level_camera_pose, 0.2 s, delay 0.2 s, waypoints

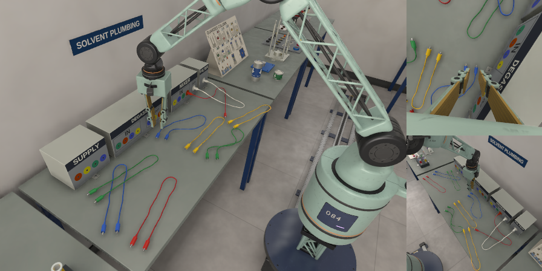R -165 738 944, 1 100 1, -97 0 23, 30. Camera 1651, 3 65 76, 100 -5 0
R459685486501600501403500523030

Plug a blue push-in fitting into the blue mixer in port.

R457688486500600500403500523030
